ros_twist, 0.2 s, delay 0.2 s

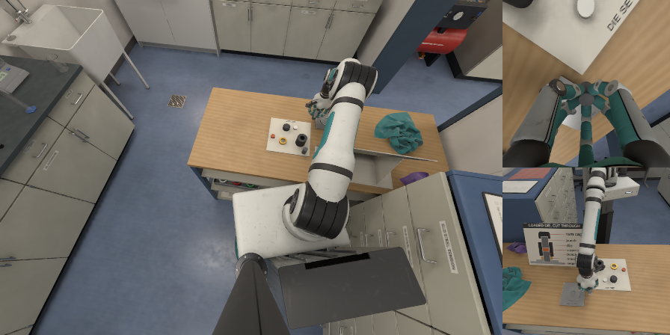R 660 -309 73, 0 1 -100, 81 -58 0, 20, tips 0 -18 146, 18 -6 146, 11 14 146, -10 14 146, -17 -6 146. Base. Camera 2 176 934, 40 -6 -92, -15 -99 0

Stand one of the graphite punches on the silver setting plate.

twist: {linear: {x: -0.020, y: -0.139, z: -0.001}, angular: {x: 0.00, y: 0.00, z: 0.00}}
gripper: {position: 0.005}
thumb: {thumb_x: 0.000, thumb_y: 0.000, thumb_z: 0.000}
index: {index_x: 0.000, index_y: 0.000, index_z: 0.000}
middle: {middle_x: 0.000, middle_y: 0.000, middle_z: 0.000}
ring: {ring_x: 0.000, ring_y: 0.000, ring_z: 0.000}
little: {little_x: 0.000, little_y: 0.000, little_z: 0.000}
cmd_vel: {linear: {x: 0.000, y: 0.000}, angular: {z: 0.00}}
